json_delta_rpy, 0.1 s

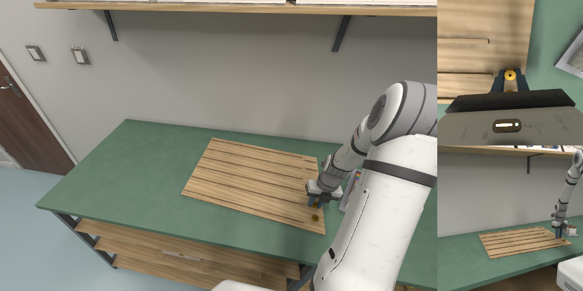R 500 -132 23, 0 0 -100, 0 -100 0, 24. Base. Camera 7 166 698, 75 15 -65, 19 -98 0

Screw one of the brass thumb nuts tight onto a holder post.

{"arm": {"position": {"x": -0.4, "y": -0.1, "z": 3.3}, "grip": 0.11}}
